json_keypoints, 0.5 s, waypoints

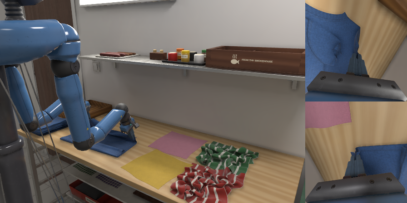R 536 -184 53, 40 2 -92, -91 -3 -40, 4. L 512 164 110, 40 1 -92, 92 2 40, 4. Base. Camera -579 -1052 724, 80 51 -30, 53 -85 -2
{"right": {"points": [488.1, -185.6, 163.3, 547.2, -183.3, 58.2, 525.6, -183.9, 48.7]}, "left": {"points": [464.1, 162.2, 220.0, 522.6, 163.8, 114.6, 501.0, 163.3, 105.2]}, "base": [0.0, 0.0, 0.000]}

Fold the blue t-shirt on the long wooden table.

{"right": {"points": [450.3, -185.9, 144.6, 526.0, -183.8, 50.8, 508.3, -184.3, 39.0]}, "left": {"points": [381.6, 159.1, 179.3, 457.6, 161.4, 85.9, 440.1, 160.9, 74.0]}, "base": [0.2, 0.0, 0.000]}
